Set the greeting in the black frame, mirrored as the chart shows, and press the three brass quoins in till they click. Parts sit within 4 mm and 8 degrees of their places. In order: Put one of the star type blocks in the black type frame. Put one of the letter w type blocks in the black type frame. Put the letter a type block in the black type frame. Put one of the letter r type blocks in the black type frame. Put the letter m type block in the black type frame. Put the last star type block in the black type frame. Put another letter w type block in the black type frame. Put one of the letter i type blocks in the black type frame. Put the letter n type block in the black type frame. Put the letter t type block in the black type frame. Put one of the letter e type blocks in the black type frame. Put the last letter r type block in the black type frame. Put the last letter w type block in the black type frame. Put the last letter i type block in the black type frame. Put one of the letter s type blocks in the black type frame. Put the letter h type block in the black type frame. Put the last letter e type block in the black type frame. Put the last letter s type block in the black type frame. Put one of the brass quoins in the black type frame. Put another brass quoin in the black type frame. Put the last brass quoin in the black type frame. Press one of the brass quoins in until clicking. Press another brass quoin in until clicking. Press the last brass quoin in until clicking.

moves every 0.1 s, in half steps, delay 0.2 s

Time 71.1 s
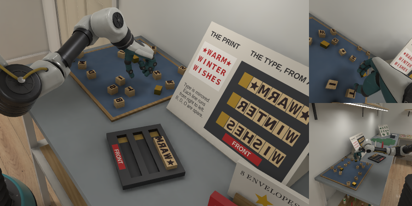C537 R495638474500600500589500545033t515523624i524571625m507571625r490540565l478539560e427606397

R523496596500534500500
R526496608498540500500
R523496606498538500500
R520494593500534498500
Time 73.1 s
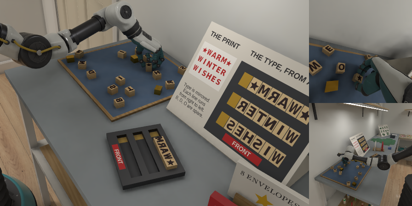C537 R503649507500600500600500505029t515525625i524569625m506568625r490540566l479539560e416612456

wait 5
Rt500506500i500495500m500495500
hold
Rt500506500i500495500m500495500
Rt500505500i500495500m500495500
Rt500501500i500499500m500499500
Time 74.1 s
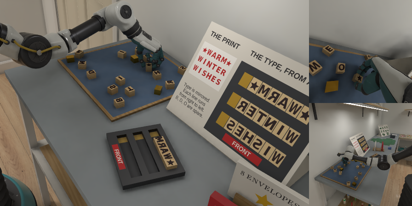C537 R503649507500600500600500505020t515529625i524565625m506565625r490540566l479539560e416612456

Rt500507498i500497499m500497499r500500499l500500499
R496496498t501513496i499495498m500495497r500500497l500500497
Rt501516495i499493498m499493497l501500497
R498486498r500500497
R498470498i499492498m499492497r500500497l501501498
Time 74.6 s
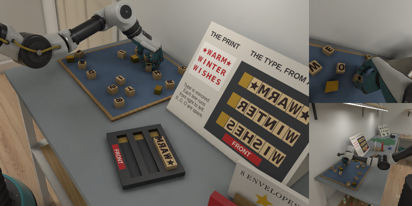C537 R503649507500600500600500505017t515531625i524563625m507563625r490540564l478539558e416612456

R498456496l501500498
R497452492500502500500r500500497l500500498
R498460476500510500500r500500497l500500498
R500476454500520500500
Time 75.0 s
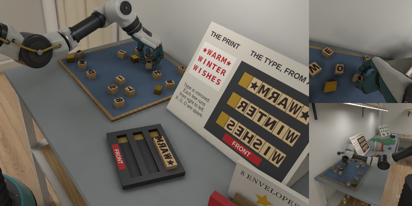C537 R503643507500600500600500505017t515531624i524563626m506563625r490540561l479540555e417611455

R501492426502530500500r500501497l500501498
R503498401502540500500
R504498387502546500500
R504498383502548500500r499501499l500501498
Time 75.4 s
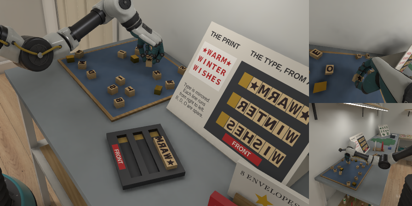C537 R504640496500600501599500488017t515531624i524563626m506563625r490540558l479540553e419614446

R504496385502548500500
R504496385502548500500
R504498385504548498500r500502499
R504498383504548498500
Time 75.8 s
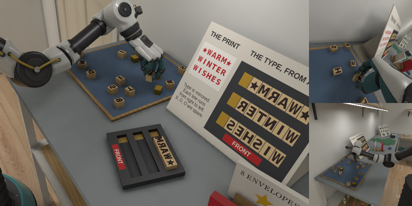C537 R505640472501600503589500455017t515531624i524563626m506563625r490541557l478541551e423615429

R504498385504548496500
R504498385504548496500
R502502385504548496500
R502502383505548493500
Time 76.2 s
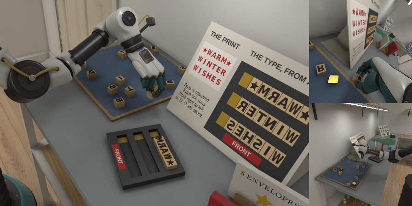C537 R507641448505600505569500427017t515531624i524563626m506563625r490543556l478542551e427610409

R503500393505544493500
R502498411503538494500
R499498440502528496500
R497498468500516498500
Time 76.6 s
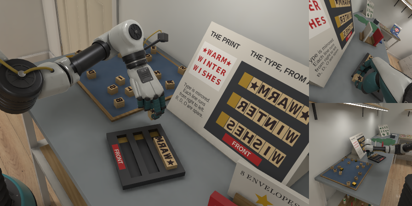C537 R508642425511599506542500409017t515531624i524563626m506563625r490543556l478542551e431595389

R499496486
R498496496500502500500
R498496498
hold
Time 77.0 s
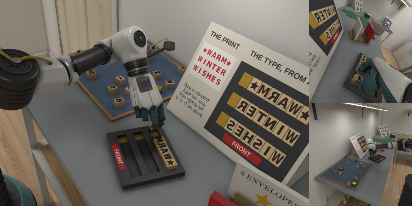C537 R508642419513599505533500405017t515531624i524563626m506563625r490543556l478542551e432590386

hold
R496508500498498498500
R496522502498498496500
R496524502498500496500
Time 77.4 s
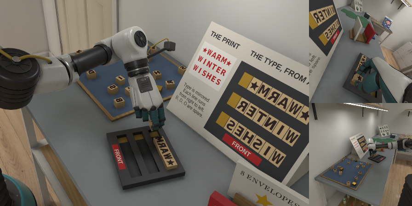C537 R508643419514599504533500406017t515531624i524563626m506563625r490543556l478542551e432591386

R496516500
R494506499
R492502497500500502500
R500500498495500512500
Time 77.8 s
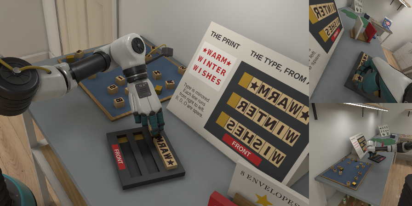C537 R508647419515599503533498406017t515531624i524563626m506563625r490543556l478542551e430597388

R506502501492500525500
R503508506494500521500
R498508504
R496502500498500502500
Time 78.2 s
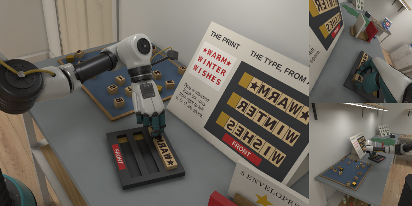C537 R509649419503600500533499406017t515531624i524563626m506563625r490543556l478542551e430603398

hold
R498498498
hold
hold
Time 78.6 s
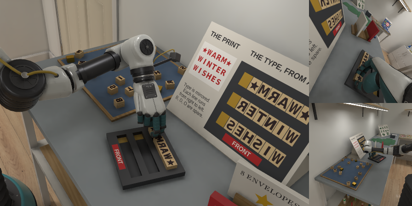C537 R509649419502600499533499406017t515531624i524563626m506562625r490543556l478542551e430604400

Rt500508498i499496499m500497499
Rt501500500i500500501m500499500
Rt500498500i500502500m500502500
Rt500496500i500504500m500505500
Rt499495500i500506499m500507500r500499502l500499501
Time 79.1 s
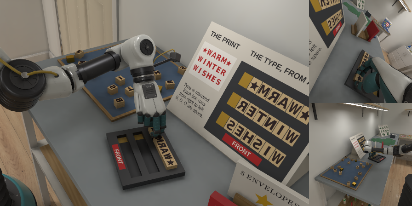C537 R509649419502600499533498406019t516529625i524563626m506563625r490543556l478542551e430604400

Ri500504500m500508501r500497503l501498505
Rm500508501r500498506l500499504
Rt500500499m501508501r500499504l501498504
R498490498t500501500m501507501l500499505
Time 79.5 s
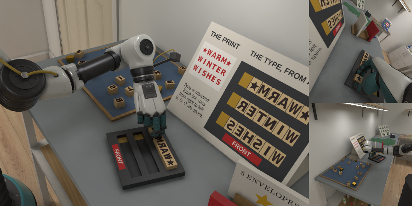C537 R508649419502600499533498406028t515525625i524569626m506565624r490541558l478540553e430604400

R498474498r500500502
R499454514502494500500m500505501r500500502
R496440543502486502500m500499501r500500502
R494448573500478502500m500496500r500500502
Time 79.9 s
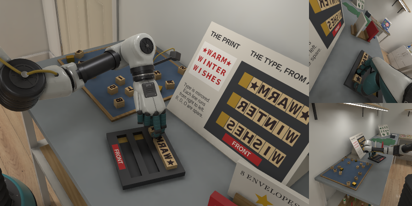C537 R509646419502600499533499406031t515525625i524569626m507573625r490540562l478539559e431602398

R495468599500470502500r500500502
R494488615500466502500r500500502
R494496619500464500500
R494498619500464500500
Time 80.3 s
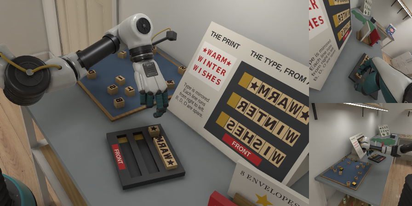C537 R508638435500600500549500413029t515525625i524569626m507570626r490540565l478539559e430607413

R494498615500464500500
R494498615500464498500
R494498617500464498500
R494496617500464500500
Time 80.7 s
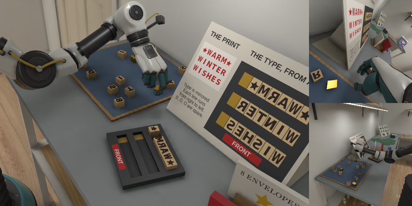C537 R507638460500600500570500428029t515525625i524569626m507569626r490540566l478539559e426612434

R494496617502464500500
R494496615502464498500
R494496615502464498500
R495496599500470498500
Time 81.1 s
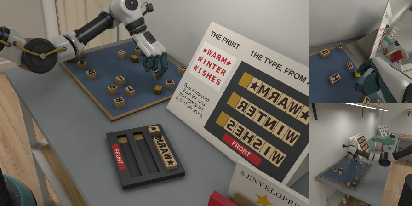C537 R507638484500600500586500449029t515525625i524569626m507569626r490540566l478539559e421609453

R497496575500478500500
R496496543502486500500
hold
hold
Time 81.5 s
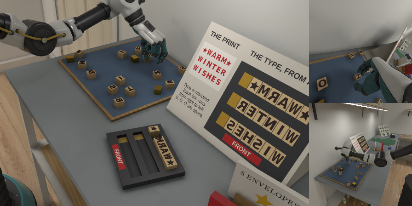C537 R506638503500600499594500467029t515525625i524569626m507569626r490540566l478539559e419603463

R498496498
hold
hold
B500500501
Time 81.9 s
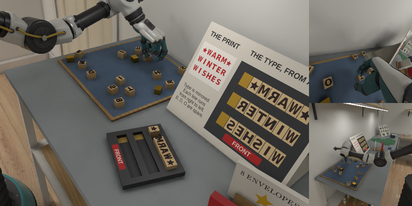C537 R506638504500600500595500468029t515525625i524569626m507569626r490540566l478539559e419603463

B501500511
B501500528
B502500544
B502500550
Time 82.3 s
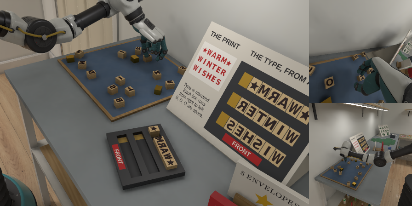C537 R505638508500600500595500470029t515525625i524569626m507569626r490540566l478539559e418603467

B503500546
B502499532
hold
hold
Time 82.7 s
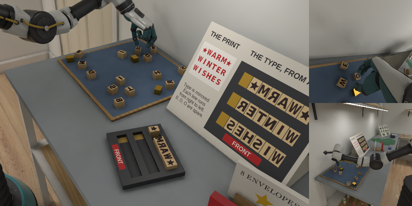C537 R494638534500600500599500483029t515525625i524569626m507569626r490540566l478539559e414603480

hold
hold
hold
hold
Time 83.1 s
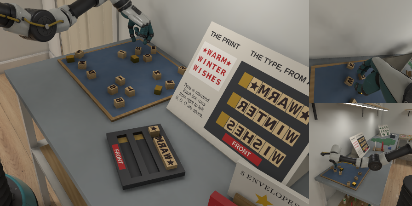C537 R494638535500600500599500484029t515525625i524569626m507569626r490540566l478539559e414603480

hold
hold
R493516509
R489538517
